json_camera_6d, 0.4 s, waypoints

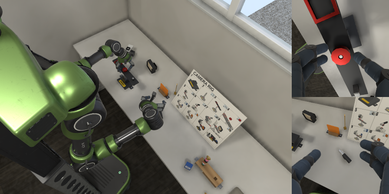R 54 21 1207, 36 -23 90, 88 40 -25, 69, tips 0 -44 146, 12 42 147, -12 42 147. L -145 -191 1502, -8 54 84, 98 -10 16, 44, tips 0 31 145, 12 -30 146, -12 -30 147. Base. Camera 2124, 0 -53 -85
{"right": {"position": [0.054, 0.021, 1.207], "rotation": [0.307, -0.885, -0.350, 0.881, 0.404, -0.249], "gripper": 0.069, "thumb": [0.000, -0.044, 0.146], "index": [0.012, 0.042, 0.147], "middle": [-0.012, 0.042, 0.147]}, "left": {"position": [-0.145, -0.191, 1.502], "rotation": [-0.173, -0.837, 0.520, 0.982, -0.103, 0.161], "gripper": 0.044, "thumb": [0.000, 0.031, 0.145], "index": [0.012, -0.030, 0.146], "middle": [-0.012, -0.030, 0.147]}, "base": [0.000, 0.000, 0.000]}

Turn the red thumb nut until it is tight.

{"right": {"position": [0.054, 0.021, 1.206], "rotation": [0.307, -0.885, -0.350, 0.881, 0.404, -0.248], "gripper": 0.070, "thumb": [0.000, -0.044, 0.145], "index": [0.012, 0.043, 0.147], "middle": [-0.012, 0.043, 0.147]}, "left": {"position": [-0.143, -0.190, 1.503], "rotation": [-0.481, -0.746, 0.461, 0.875, -0.375, 0.307], "gripper": 0.042, "thumb": [0.000, 0.029, 0.145], "index": [0.012, -0.028, 0.146], "middle": [-0.012, -0.028, 0.147]}, "base": [0.000, 0.000, 0.000]}
